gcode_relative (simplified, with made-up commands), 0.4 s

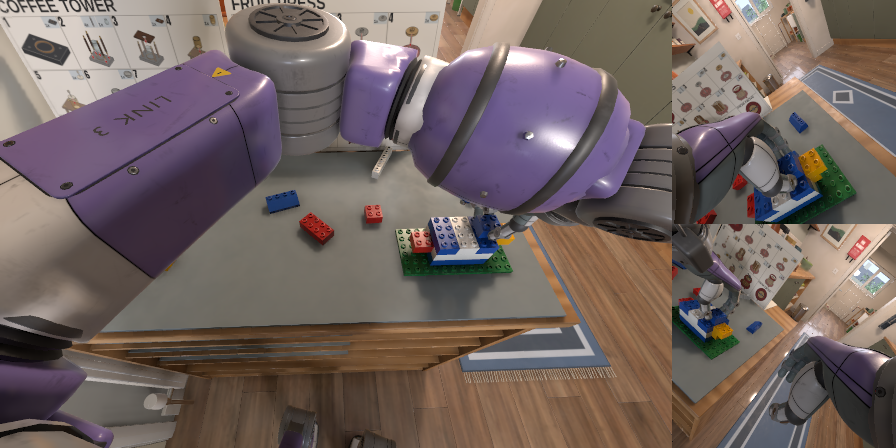R 449 -384 160, 0 0 -100, 88 48 0, 40, tips 15 19 124, 23 74 125, 6 75 125, -10 40 66. L 454 -155 98, 0 0 -100, -95 -31 0, 26, tips 15 -26 124, 24 -67 125, 6 -68 125, -10 -42 56. Base. Head 15 55. Camera 159 19 434, 55 15 -82, 26 -96 0

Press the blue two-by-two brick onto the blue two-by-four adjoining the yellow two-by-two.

T1 G91 G1 X0.0 Y0.0 Z0.0 A0.0 B0.0 C0.0 S40.4
T2 G91 G1 X0.0 Y-0.1 Z-3.4 A0.0 B0.0 C0.0 S11.2
